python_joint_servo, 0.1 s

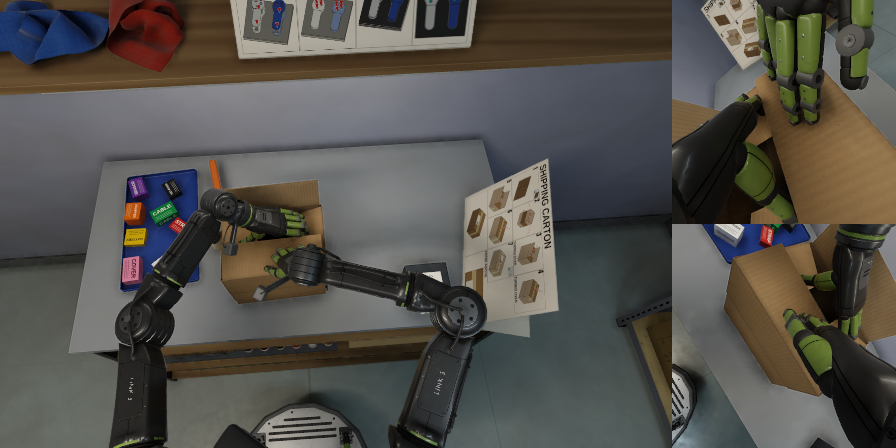R joints 105 29 -94 102 88 -76 47, 456 -46 227, -25 -13 -96, 85 45 -28, 30, tips 55 104 74, 27 144 97, 7 155 99, -17 143 100, -40 123 85. L joints 85 11 -74 45 105 -76 -55, 599 12 177, -1 2 -100, -6 100 2, 96, tips 15 36 106, 16 -128 108, 4 -129 109, -13 -131 104, -31 -125 83. Torso joints 457. Base. Camera 124 -110 1237, 44 -4 -90, -6 -100 1
right.servo_j([1.831, 0.501, -1.640, 1.786, 1.543, -1.328, 0.818])
right.gripper.move(0.030)
right.move_thumb(0.055, 0.104, 0.074)
right.move_index(0.027, 0.144, 0.097)
right.move_middle(0.007, 0.155, 0.099)
right.move_ring(-0.017, 0.143, 0.100)
right.move_little(-0.040, 0.123, 0.085)
left.servo_j([1.481, 0.184, -1.284, 0.793, 1.828, -1.331, -0.956])
left.gripper.move(0.096)
left.move_thumb(0.015, 0.036, 0.106)
left.move_index(0.016, -0.128, 0.108)
left.move_middle(0.004, -0.129, 0.109)
left.move_ring(-0.013, -0.131, 0.104)
left.move_little(-0.031, -0.125, 0.083)
torso.move(0.457)
base.move(0.000, 0.000, 0.000)

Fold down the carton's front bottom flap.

right.servo_j([1.817, 0.471, -1.653, 1.723, 1.583, -1.363, 0.796])
right.gripper.move(0.032)
right.move_index(0.027, 0.143, 0.097)
right.move_middle(-0.005, 0.160, 0.092)
right.move_ring(-0.017, 0.145, 0.097)
left.servo_j([1.497, 0.140, -1.262, 0.696, 1.846, -1.360, -1.040])
left.move_thumb(0.019, 0.037, 0.105)
left.move_index(0.026, -0.133, 0.104)
left.move_middle(0.004, -0.131, 0.108)
left.move_ring(-0.012, -0.131, 0.105)
left.move_little(-0.031, -0.124, 0.083)
